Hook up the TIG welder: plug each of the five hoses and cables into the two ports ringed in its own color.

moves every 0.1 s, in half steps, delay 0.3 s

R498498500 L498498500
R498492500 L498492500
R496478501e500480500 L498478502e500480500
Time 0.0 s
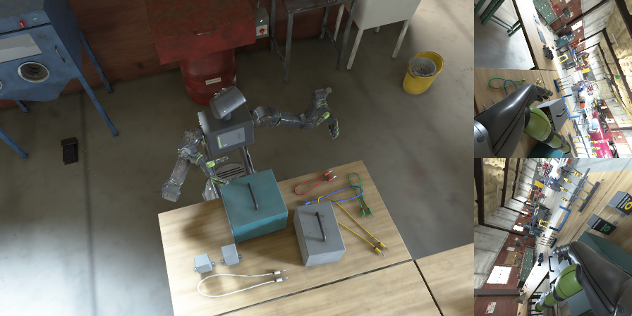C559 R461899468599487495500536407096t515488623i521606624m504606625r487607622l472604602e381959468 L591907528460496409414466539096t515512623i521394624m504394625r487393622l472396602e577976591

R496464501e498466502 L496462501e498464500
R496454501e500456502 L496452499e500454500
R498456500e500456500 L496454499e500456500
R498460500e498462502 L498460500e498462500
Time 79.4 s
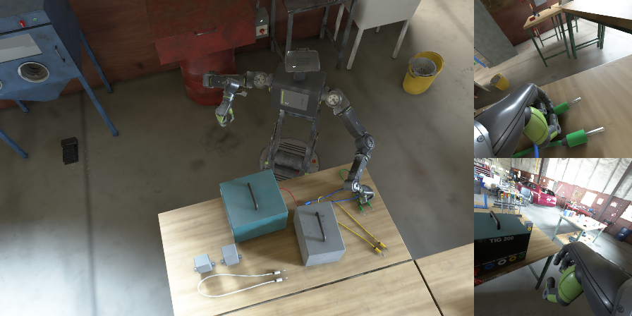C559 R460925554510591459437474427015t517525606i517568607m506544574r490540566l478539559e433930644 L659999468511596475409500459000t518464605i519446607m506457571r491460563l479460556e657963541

Lm500500497l500500498
Lt501491496i502509495m500500497r500500497l500500498
L502496502
L502486500m500499498r499499498l500499498
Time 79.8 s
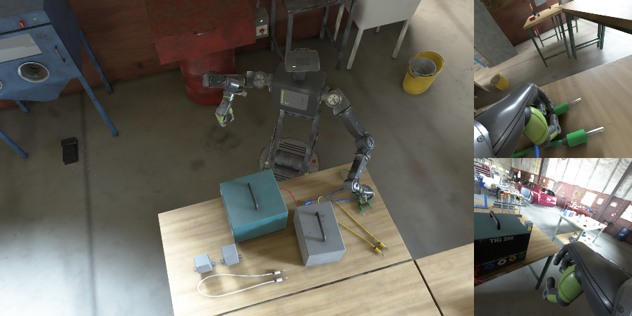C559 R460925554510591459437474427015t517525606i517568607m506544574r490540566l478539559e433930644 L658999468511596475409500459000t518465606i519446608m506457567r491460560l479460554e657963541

L503472494498500500500
L506450481490504498500
L508434469485508495500m500499499r500498499
L505424464479510494500e514470492
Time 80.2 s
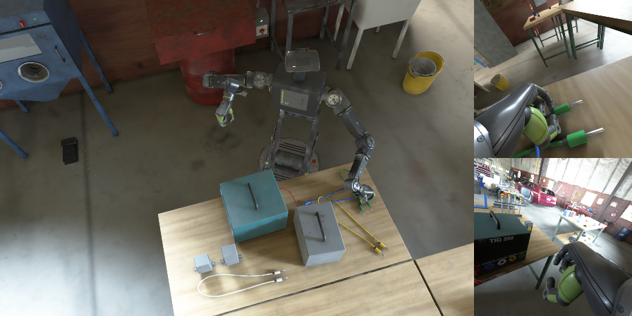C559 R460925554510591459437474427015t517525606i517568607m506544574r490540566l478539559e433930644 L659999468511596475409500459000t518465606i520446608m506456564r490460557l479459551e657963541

L501422464477514494500
L501420464475514493500t501490495i501510494r500499500
L501420464473514493500t501488494i501511493
L503420464473514493500t502486493i503513492
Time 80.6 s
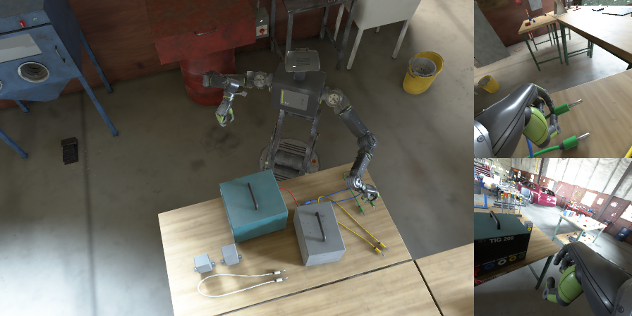C559 R460925554510591459437474427015t517525606i517568607m506544574r490540566l478539559e433930644 L660994461513592463406499465000t518465606i520446608m506455563r490458556l479459551e659959539

L501422464474514495500t502485492i503514491
L501420464474514495500t502483490i504516489
L501420464475514493500t502482489i504517488
L501420464475514493500e511476498
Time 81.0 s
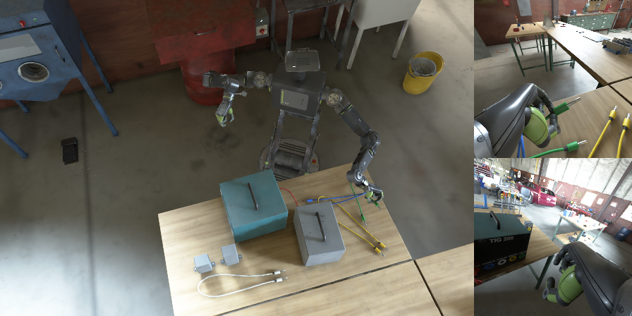C559 R460925554510591459437474427015t517525606i517568607m506544574r490540566l478539559e433930644 L660977452513582445403498476000t518465606i519446608m507455563r490457556l479459551e662954539

L500420465474514495500
L499412482474514497500
L496400499474512499500
L495394507473510501500
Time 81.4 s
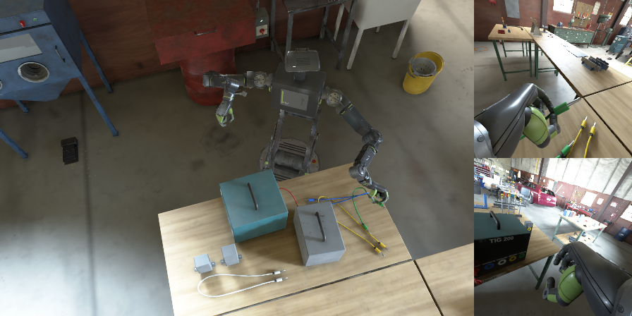C559 R461925554510591459437474427015t517525606i517568607m506544574r490540566l478539559e433930644 L660959443509570429401499486000t518464606i519447608m507455563r490457556l479459551e664949538

L493394507473510501500e515474505
L493394507473512501500e515472505
L493396507475512502500e510476502
L493396507475510502500e504482499
